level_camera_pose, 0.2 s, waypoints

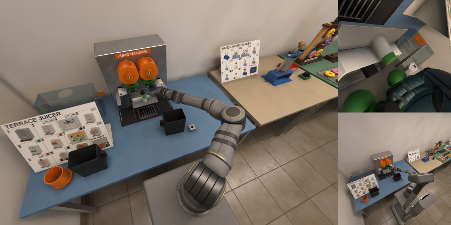R -115 549 669, -36 1 93, -90 27 -35, 24, tips 11 20 104, 18 56 106, 4 57 105. Base. Camera 786, 0 77 64, 100 0 0
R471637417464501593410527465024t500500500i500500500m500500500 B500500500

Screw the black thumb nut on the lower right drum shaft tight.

R472637417465500594408483465009t506522494i499486496m500495499
